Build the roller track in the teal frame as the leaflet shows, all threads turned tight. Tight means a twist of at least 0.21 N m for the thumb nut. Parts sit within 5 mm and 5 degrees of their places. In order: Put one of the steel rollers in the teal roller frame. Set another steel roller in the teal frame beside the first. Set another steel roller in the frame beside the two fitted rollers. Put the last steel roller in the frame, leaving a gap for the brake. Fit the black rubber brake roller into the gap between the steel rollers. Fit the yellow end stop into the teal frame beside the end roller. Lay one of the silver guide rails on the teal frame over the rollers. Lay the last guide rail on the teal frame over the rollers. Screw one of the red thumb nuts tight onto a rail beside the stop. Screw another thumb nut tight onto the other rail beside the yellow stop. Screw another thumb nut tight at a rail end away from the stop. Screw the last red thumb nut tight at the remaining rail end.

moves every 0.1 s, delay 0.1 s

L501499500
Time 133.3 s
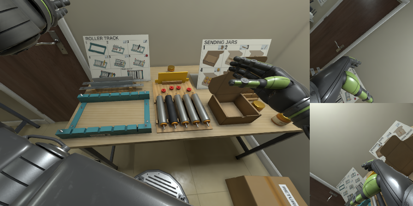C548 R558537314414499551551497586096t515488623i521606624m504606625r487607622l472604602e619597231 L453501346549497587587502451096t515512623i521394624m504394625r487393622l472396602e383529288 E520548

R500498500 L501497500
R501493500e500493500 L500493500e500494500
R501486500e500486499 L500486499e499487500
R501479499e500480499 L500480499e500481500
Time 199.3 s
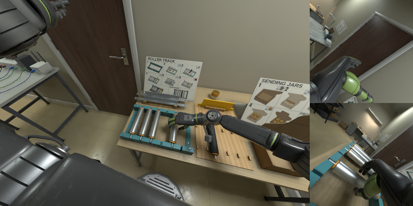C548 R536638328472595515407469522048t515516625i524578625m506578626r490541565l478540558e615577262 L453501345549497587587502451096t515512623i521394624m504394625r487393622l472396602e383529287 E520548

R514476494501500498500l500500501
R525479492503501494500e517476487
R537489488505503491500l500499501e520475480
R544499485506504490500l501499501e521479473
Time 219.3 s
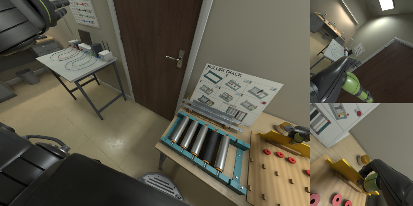C548 R684633301521597484559500581001t515539624i524555625m506555625r491540559l479540553e633558222 L453501346549497587587502451096t515512623i521394624m504394625r487393622l472396602e382529287 E520548

R495467498500497500500
R484469495500492500500r499501499l500501499
R472476493500486500500
R466482491500482500500
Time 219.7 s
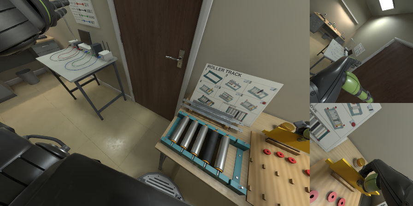C548 R679621300522597486552500585001t515539624i524555625m506555625r490541557l478541552e633555214 L453501345549497587587502451096t515512623i521394624m504394625r487393622l472396602e382529287 E520548

R464485491501481500500t503520492r500501499
R464486491500481500500
R464486491500481500500
R464486491500480500500
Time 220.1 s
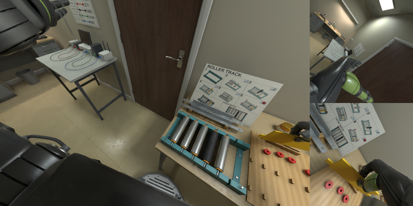C548 R665615297526596493526500596001t515539624i524555625m506555625r490542556l478542551e632553203 L453501346549497587587502451096t515512623i521394624m504394625r487393622l472396602e383529288 E520548

R464487491500480500500
R465487492500481501500
R465487491500481501500
R465487491500481500500
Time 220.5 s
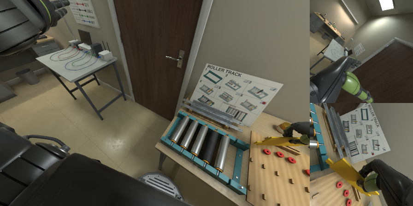C548 R650610294526596501497499600001t515539624i524555625m506555625r490542556l478542551e630553195 L453501346549497587587502451096t515512623i521394624m504394625r487393622l472396602e383529288 E520548

R464488491500481500500
R465491491500481501500
R465494492500481501500
R465498492500481500500
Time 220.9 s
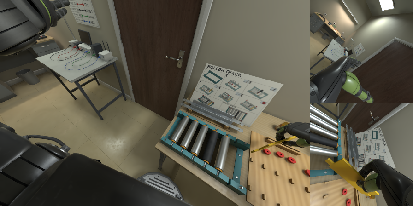C548 R635606291525596509469499595001t515539624i524555625m506555625r490542556l478542551e629553190 L453501346549497587587502451096t515512623i521394624m504394625r487393622l472396602e383529288 E520548

R465502491499481500500
R465506491499481501500
R466509491500481501500
R467512492500482500500
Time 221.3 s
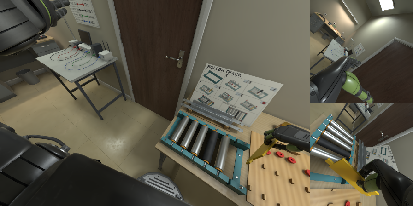C548 R619608288522596515443500582001t515539624i524555625m506555625r490542556l478542551e628553188 L453501346549497587587502451096t515512623i521394624m504394625r487393622l472396602e383529288 E520548

R468514492500482500500
R471514493500484501500
R476512494500487501500
R482510495500490500500
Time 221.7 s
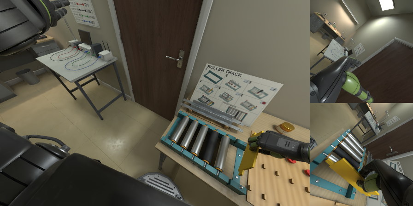C548 R606614285517596520425499566001t515539624i524555625m506555625r490542556l478542551e629553190 L453501346549497587587502451096t515512623i521394624m504394625r487393622l472396602e383529288 E520548

R488506497500494500500
R493503498500497500500
hold
hold
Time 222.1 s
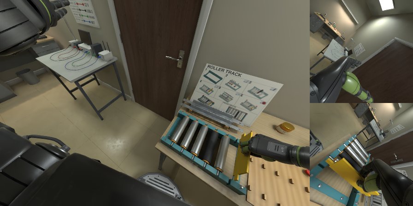C548 R602617284516596522419500559001t515539624i524555625m506555625r490542556l478542551e629553191 L453501346549497587587502451096t515512623i521394624m504394625r487393622l472396602e383529288 E520548

hold
R500506499500499500500
R500512497501498500500
R499514497501498500500
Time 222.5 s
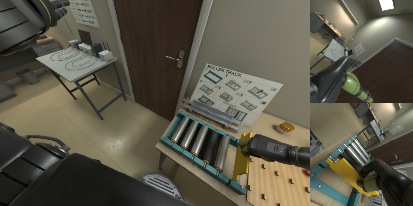C548 R602619284515596522419500558001t515539624i524555625m506555625r490542556l478542551e629553191 L453501346549497587587502451096t515512623i521394624m504394625r487393622l472396602e383529288 E520548

R500513498
R500512499
R500510499
R499509500
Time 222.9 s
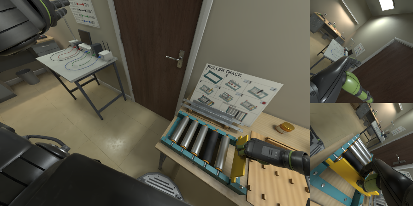C548 R602625283515596523418499557001t515539624i524555625m506555625r490542556l478542551e630554192 L453501346549497587587502451096t515512623i521394624m504394625r487393622l472396602e383529288 E520548

R499509500
R499508499
R500506499
R500504499
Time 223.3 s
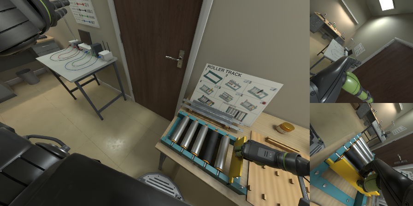C548 R602629283515596523418499557001t515539624i524555625m506555625r490542556l478542551e630554194 L453501346549497587587502451096t515512623i521394624m504394625r487393622l472396602e383529288 E520548

hold
R499499500
hold
R499499500500499500500
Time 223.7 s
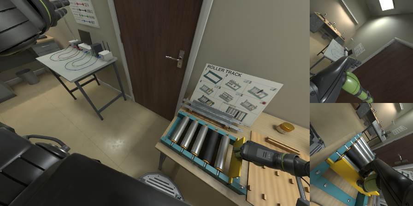C548 R602630283515596523418499557001t515539624i524555625m506555625r490542556l478542551e630554194 L453501346549497587587502451096t515512623i521394624m504394625r487393622l472396602e383529288 E520548

hold
hold
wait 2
R501501500
R502504501
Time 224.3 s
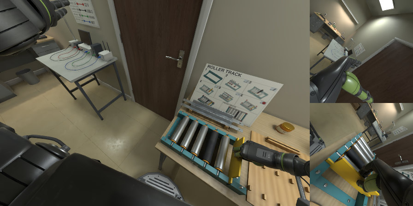C548 R602630283515596523418499557001t515539624i524555625m506555625r490542556l478542551e630555194 L453501346549497587587502451096t515512623i521394624m504394625r487393622l472396602e383529288 E520548

R501506501
R500506500
R500505499
R500504499
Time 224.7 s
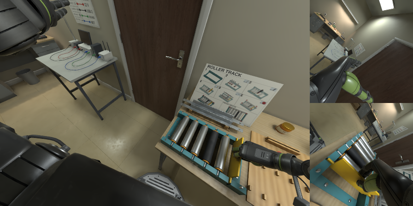C548 R602633284515596523418499557001t515539624i524555625m506555625r490542556l478542551e631555196 L453501346549497587587502451096t515512623i521394624m504394625r487393622l472396602e383529288 E520548

R499503500
R499501500
hold
R500499499
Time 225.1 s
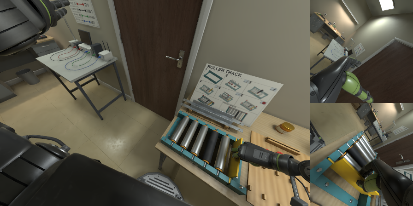C548 R602634284515596523418499557001t515539624i524555625m506555625r490542556l478542551e631555196 L453501346549497587587502451096t515512623i521394624m504394625r487393622l472396602e383529288 E520548

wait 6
R499500500
hold
hold
R500499499
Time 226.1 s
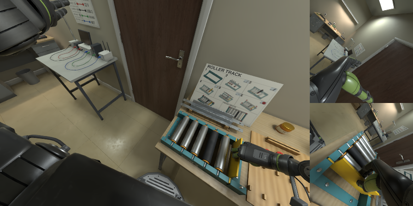C548 R602634284515596523418499557001t515539624i524555625m506555625r490542556l478542551e631555196 L453501346549497587587502451096t515512623i521394624m504394625r487393622l472396602e383529288 E520548

E492500
E469499
E436498
E403497
E380496
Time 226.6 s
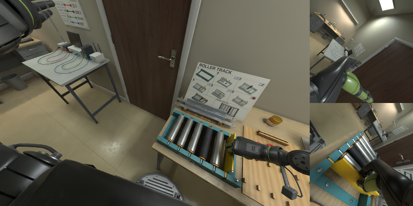C548 R593634299511596525410499543001t515539624i524555625m506555625r490542556l478542551e635555217 L436501337535497594594502465096t515512623i521394624m504394625r487393622l472396602e376529268 E511548

E374496
E385496
E413497
E449498
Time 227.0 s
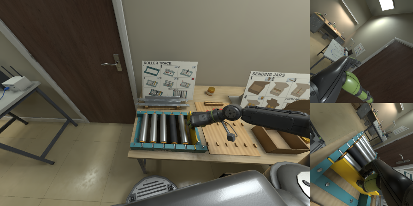C547 R548635335497596527400499493001t515539624i524555625m506555625r490542556l478542551e625556284 L393501290484497599599502516096t515512623i521394624m504394625r487393622l472396602e374530201 E481547

hold
hold
hold
hold
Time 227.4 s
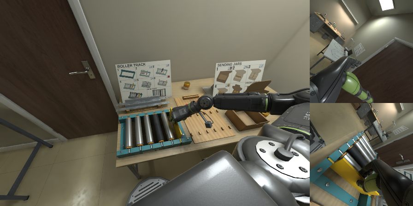C546 R535635340494596527402499481001t515539624i524555625m506555625r490542556l478542551e618556299 L386501276472497596596502528096t515512623i521394624m504394625r487393622l472396602e379530186 E474547

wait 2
R500500500t501513495i498493498m500494497
Rt500503499i500498499m500498499
Rt500498500i500501500m500502500
Rt500497500i500504500m500504500
Rt500494500i500507500m500507500r500500501l500500501
Rt500487500i500513500m500511500r500500503
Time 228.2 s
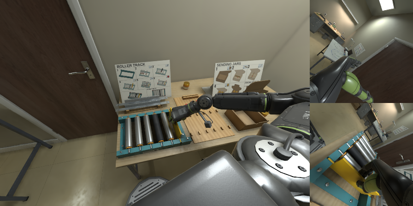C546 R535635340494596527402499481006t515536624i524558625m507558625r490542556l478542551e618556299 L386501276472497596596502528096t515512623i521394624m504394625r487393622l472396602e379530186 E474547

Rt500490500i500509500r500499503l501498505
Rt500494500i500504500m500505500r500498507l500499503
Rt500499500
Rr500500504l501498503
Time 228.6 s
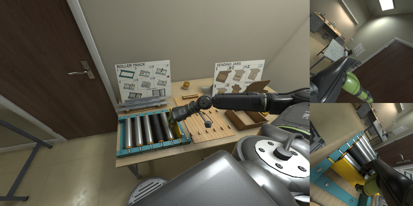C546 R535635340494596527402499481027t515526624i524568625m507568625r490540562l478540555e618556299 L386501276472497596596502528096t515512623i521394624m504394625r487393622l472396602e379530186 E474547

R500496499r500500502l501498503
R500488499r500500502l501499503
R499479500499501501500
R498472502499502501500
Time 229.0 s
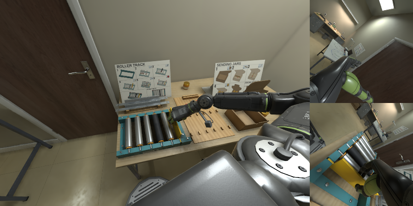C546 R535632340494596527402499481026t515526625i524567625m507568625r490540565l479539558e619555298 L386501276472497596596502528096t515512623i521394624m504394625r487393622l472396602e379530186 E474547

R497471505500504501500l500500501
R492479513500509503500
R487488522500514506500
R485493525499517507500
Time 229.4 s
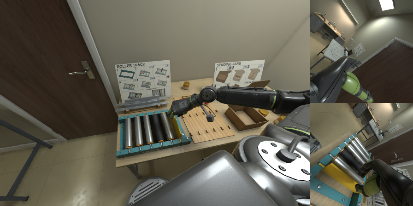C546 R533622344493596527401495491026t515526625i524567625m507568625r490540566l479539559e618555298 L386501276472497596596502528096t515512623i521394624m504394625r487393622l472396602e379530186 E474547

R485494525499517507500
R486494524500517507500
R485495524500517507500
R485495523499517506500
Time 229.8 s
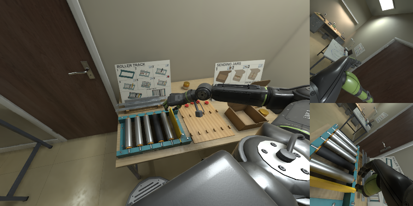C546 R526619355490595528402485516026t515526625i524567625m507568625r490540566l479539559e615556303 L386501276472497596596502528096t515512623i521394624m504394625r487393622l472396602e379530186 E474547

R485495523499517506500
R483496522499517506500e487503517
R482498520498517505500e484503519
R481498519497518504500
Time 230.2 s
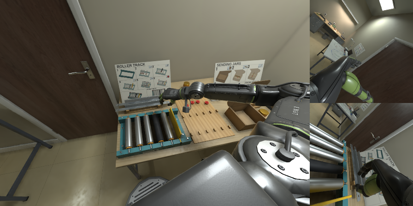C546 R519618365489595529411478540026t515526625i524567625m507568625r490540566l479539559e610557310 L386501276472497596596502528096t515512623i521394624m504394625r487393622l472396602e379530186 E474547

R479500517496518503500
R478501516496518503500
R478502515495518502500
R477504513494517501500
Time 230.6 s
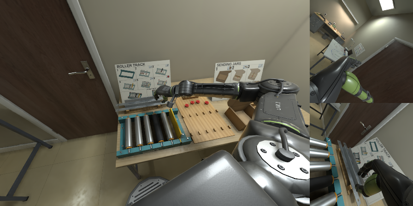C546 R511619373492596526426477563026t515526625i524567625m507568625r490540566l479539559e600562319 L386501276472497596596502528096t515512623i521394624m504394625r487393622l472396602e379530185 E474547

R475505511494517501500
R475506510494517500500
R475506510493517500500
R475506509493516500500
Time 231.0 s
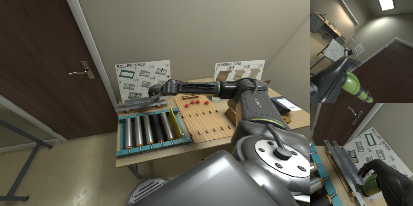C546 R500622378497598517445484582026t515526625i524567625m507568625r490540566l479539559e586567328 L386501276472497596596502528096t515512623i521394624m504394625r487393622l472396602e379530185 E474547

R476506509493516500500e463505515
R477506509493516500500e463504513
R478505508494515500500e463503511
R481505506495513500500
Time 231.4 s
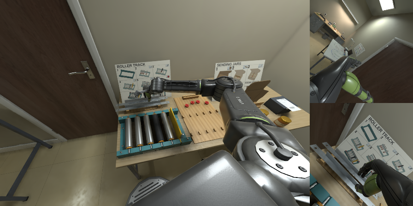C546 R490625382499600507466493594026t515526625i524567625m507568625r490540566l479539559e570569334 L386501276472497596596502528096t515512623i521394624m504394625r487393622l472396602e379530185 E474547

R485503506496510500500
R490502504497507500500
R494501502498505500500
R498500501
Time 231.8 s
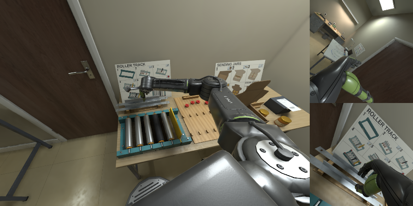C546 R484627384500600501480499598026t515526625i524567625m507568625r490540566l479539559e562570336 L386501276472497596596502528096t515512623i521394624m504394625r487393622l472396602e379530185 E474547

R500499501500501500500
R501499500
hold
hold
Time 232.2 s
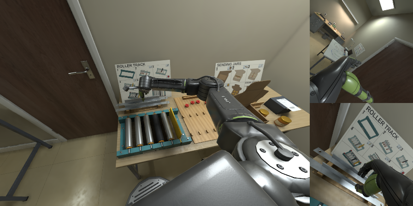C546 R483627385500600500481500598026t515526625i524567625m507568625r490540566l479539559e561570336 L386501276472497596596502528096t515512623i521394624m504394625r487393622l472396602e379530185 E474547

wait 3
R502499499
hold
hold
R500509499
R499519498500501500500
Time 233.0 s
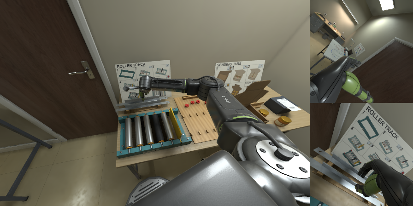C546 R484627385500600500481500598026t515526625i524567625m507568625r490540566l479539559e561571336 L386501276472497596596502528096t515512623i521394624m504394625r487393622l472396602e379530185 E474547

R499523497
R499520498
R501517499
R501513499
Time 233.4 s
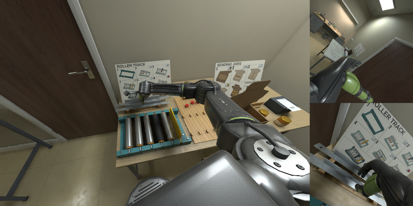C546 R483637384500600500482500598026t515526625i524567625m507568625r490540566l479539559e559575335 L386501276472497596596502528096t515512623i521394624m504394625r487393622l472396602e379530185 E474547

hold
R501501499
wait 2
R500500500t500506500i500495500m500495500
R499501500
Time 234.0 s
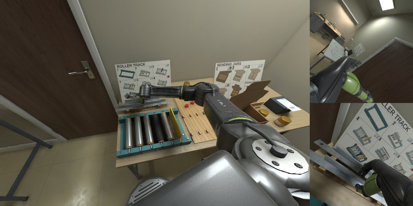C546 R483640384500600500482500598026t515526625i524567625m507567625r490540566l479539559e559576334 L386501276472497596596502528096t515512623i521394624m504394625r487393622l472396602e379530185 E474547

Ri500495500m500494500
Rt500505500i500495500m500494500
Rt500505500i500495500m500494500
Rt500505500i500495500m500494500
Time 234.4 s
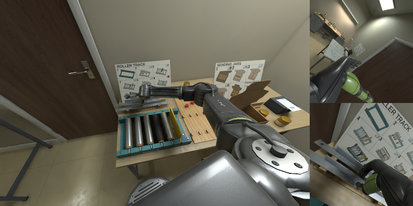C546 R483640384500600500482500598012t515533625i524560625m507560626r490540566l479539559e558577334 L386501276472497596596502528096t515512623i521394624m504394625r487393622l472396602e379530185 E474547

Rt500505500i500495500m500494500
Rt500505500i500495500m500494500
Rt500505500i500494500m500495500
Rt500504498i499499499m500498498
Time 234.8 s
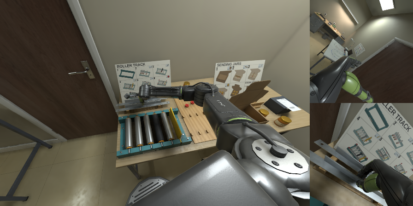C546 R483640384500600500482500598002t515538625i524554626m507554626r490540566l479539559e558577334 L386501276472497596596502528096t515512623i521394624m504394625r487393622l472396602e379530185 E474547

Rt501510496i499497498m499496497r500500498l500501499
Rt501515494i498495497m499494496r500500497l501500497
Rm499493496
Rt501514495i498493497r500500497l501501497
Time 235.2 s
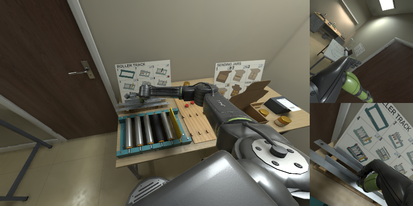C546 R483640384500600500482500598000t515539624i524554625m506554625r490540564l479539557e558577334 L386501276472497596596502528096t515512623i521394624m504394625r487393622l472396602e379530185 E474547

Rr500500497l501500497
Ri499494498
Rr500500497l500500498
hold
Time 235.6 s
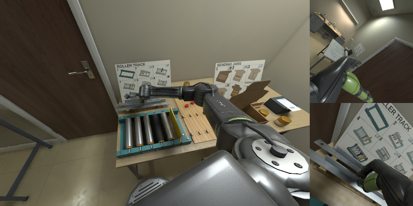C546 R483640384500600500482500598000t515539624i523554625m506553625r490540561l480539554e558577334 L386501276472497596596502528096t515512623i521394624m504394625r487393622l472396602e379530185 E474547

R501496500
R501490500r500501498l500501498
R502481499500499500500
R503473497500497500500e508485503
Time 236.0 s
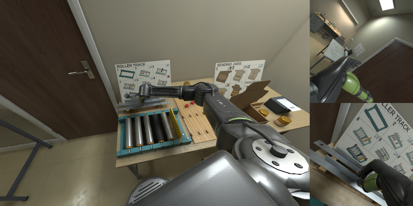C546 R483638384500600500482500598000t515539624i524554625m506553625r490541558l479540552e559575335 L386501276472497596596502528096t515512623i521394624m504394625r487393622l472396602e379530185 E474547

R506471494500493500500r499501499l500501499e513482503
R510473491500488500500
R513475488500484500500
R514475488500483500500r500501499
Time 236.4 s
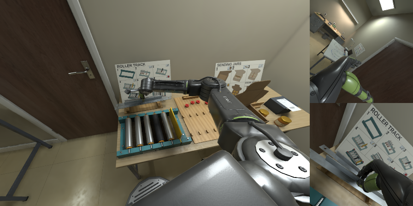C546 R485626381500600501469500595000t515539624i524554625m506553625r490541557l478541551e568568335 L386501276472497596596502528096t515512623i521394624m504394625r487393622l472396602e379530185 E474547

R514476488500483500500
R514477488499483500500
R513478488499483500500
R511480489500485500500
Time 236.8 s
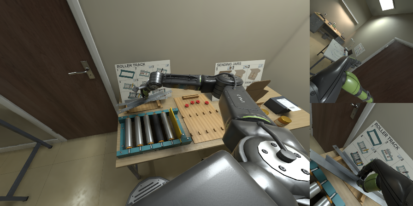C546 R491616376500600500446500584000t515539624i524554625m506553625r490542556l478541551e578563332 L386501276472497596596502528096t515512623i521394624m504394625r487393622l472396602e379530185 E474547

R510482491500488500500
R508485493500490500500
R506490495500493500500
R503495497
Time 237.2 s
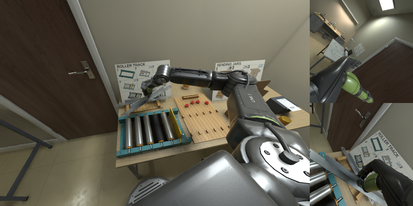C546 R494610372500600500432500573000t515539624i524554625m506553625r490542556l478541551e583561330 L386501276472497596596502528096t515512623i521394624m504394625r487393622l472396602e379530185 E474547

hold
hold
hold
hold
B500499503
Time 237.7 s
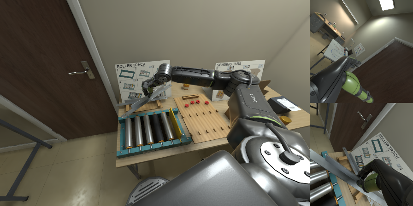C546 R494609372500600500431500572000t515539624i524554625m506553625r490542556l478541551e584560330 L386501276472497596596502528096t515512623i521394624m504394625r487393622l472396602e379530185 E474547

B499494510
B498488522
B496481534
B496476545
